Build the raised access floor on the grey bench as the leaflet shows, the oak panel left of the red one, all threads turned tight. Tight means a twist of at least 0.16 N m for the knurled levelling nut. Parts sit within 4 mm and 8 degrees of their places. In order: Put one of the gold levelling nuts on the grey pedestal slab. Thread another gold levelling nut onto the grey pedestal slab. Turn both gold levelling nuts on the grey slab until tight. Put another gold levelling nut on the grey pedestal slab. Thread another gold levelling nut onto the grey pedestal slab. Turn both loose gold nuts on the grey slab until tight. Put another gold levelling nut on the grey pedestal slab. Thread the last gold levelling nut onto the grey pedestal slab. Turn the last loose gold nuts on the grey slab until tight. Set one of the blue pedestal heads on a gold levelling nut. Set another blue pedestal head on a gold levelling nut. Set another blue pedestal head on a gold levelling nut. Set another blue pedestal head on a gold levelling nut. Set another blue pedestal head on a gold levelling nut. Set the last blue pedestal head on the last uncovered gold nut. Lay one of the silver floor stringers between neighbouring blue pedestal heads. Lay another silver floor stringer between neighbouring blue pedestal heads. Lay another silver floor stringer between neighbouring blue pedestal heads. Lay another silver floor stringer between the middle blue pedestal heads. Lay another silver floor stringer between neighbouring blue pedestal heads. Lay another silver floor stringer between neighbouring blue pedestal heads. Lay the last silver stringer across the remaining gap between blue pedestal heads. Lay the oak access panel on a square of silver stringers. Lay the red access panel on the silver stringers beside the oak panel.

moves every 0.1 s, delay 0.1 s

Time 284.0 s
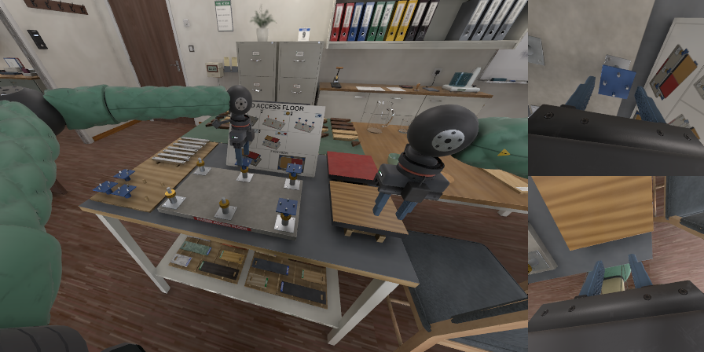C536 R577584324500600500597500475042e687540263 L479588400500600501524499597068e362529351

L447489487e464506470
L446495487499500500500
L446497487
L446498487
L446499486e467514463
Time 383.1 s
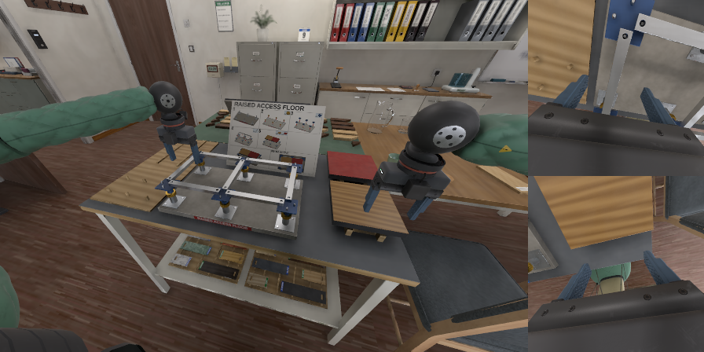C536 R577582325500600500597500475090e687539265 L432583390500600500597500476090e331543321

R496498500 L556491497e533487542
R496500499 L555495496e535491541
R497503498 L556497495e536493540
R499504498 L555498496e539492539
R499505499 L555498496e541492538
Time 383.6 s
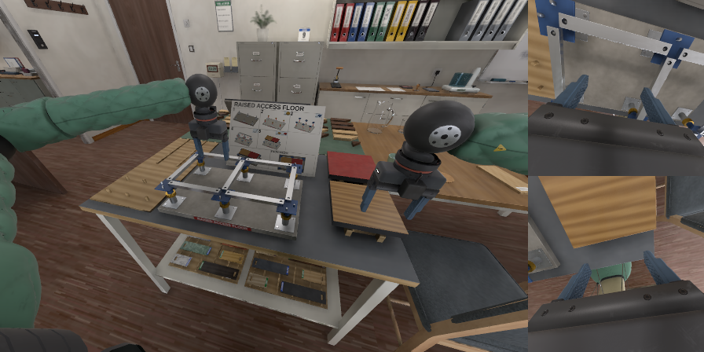C536 R575582325500600500597500475090e686539266 L458580388500600500597500476090e344539337

R499505499 L557499496e545492538
R500505499 L557499496
R500505499 L556499496
R499505499 L555498496
R499504499 L554498496e550495529
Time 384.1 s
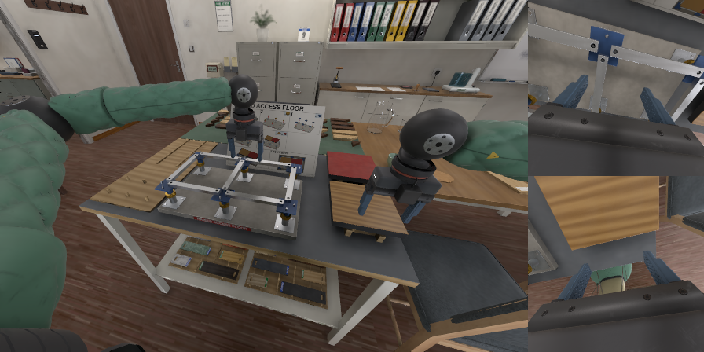C536 R575586325500600500597500475090e686540266 L488580387499600499597501476090e366534355

R499504499 L554499496e550492526
R499504499 L555499496
R499504499 L555498496501500499500
R499504499 L554498496
R498504499 L554498496e555499518
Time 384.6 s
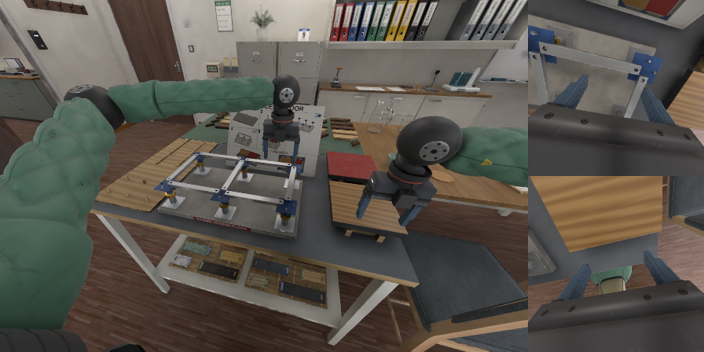C536 R574589325500600500597500475090e685541267 L517580385499600500597500476090e392531368

R498505499 L553499497e555497515
R498505499 L553499497e557499513
R498504499 L555499496e558501511
R499504499 L555499496e557500508
R499504499 L553500496
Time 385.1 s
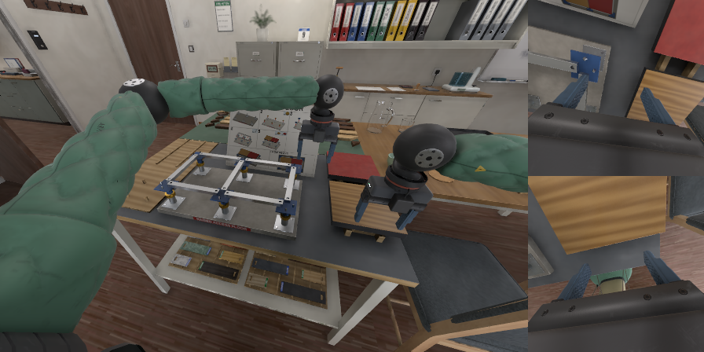C536 R574592324500600500597500475090e685543267 L547580383499600500597500476090e421529376

R498504499 L554501496
R498505499 L553505497e557507502
R498505499 L551511497e555509500
R498504499 L546522497e550514499
R499504499 L538530497
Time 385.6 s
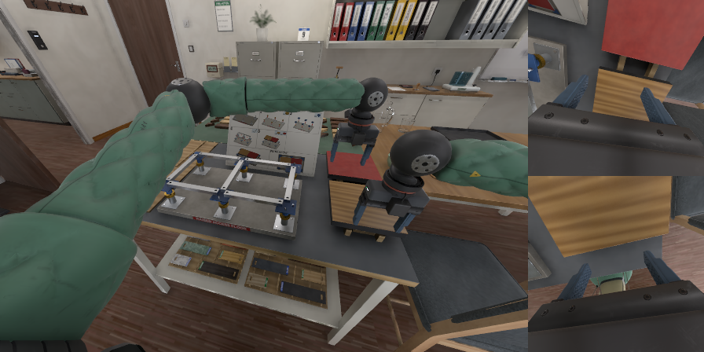C536 R574595324500600500597500475090e685544267 L575583382499600500597500476090e449529377

R499504499 L525533498
R498504500 L511531499
R498512500 L502529500
R498521499 L499527499e506517501
R499521498 L499521499
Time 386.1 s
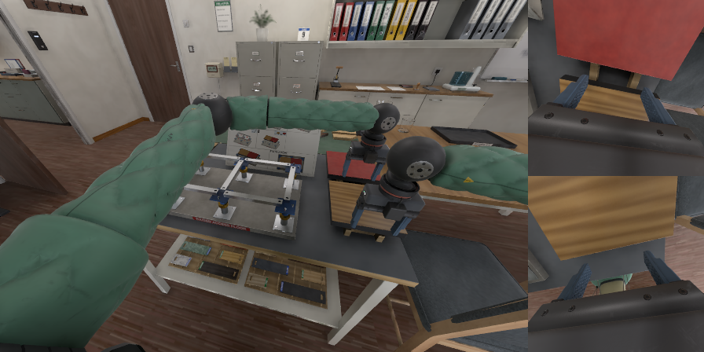C536 R573600325500600500597500475090e684546268 L587600381500600500597500476090e461538377

R499514499e500506500 L499513499
R499505499 L499505499
hold
hold
hold
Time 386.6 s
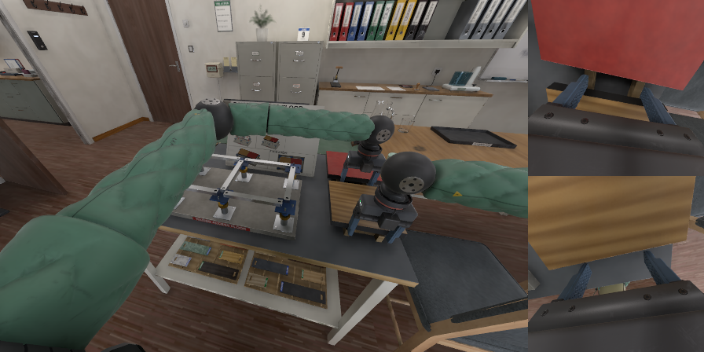C536 R573607324500600500597500475090e685549268 L587607381500600500597500476090e461541377

R499499500
hold
L498499499
R499499500 L497499499
hold
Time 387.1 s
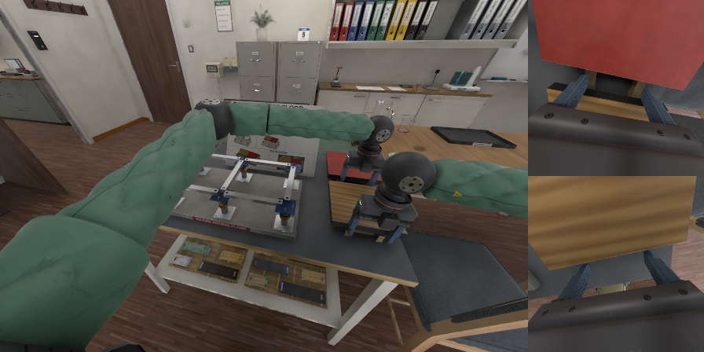C536 R573607324500600500597500475090e685549268 L587607381500600500597500476090e461541377

hold
hold
R500499503 L498498495
R501499508 L497498490
R501498509 L497498490
R500498506 L497498492
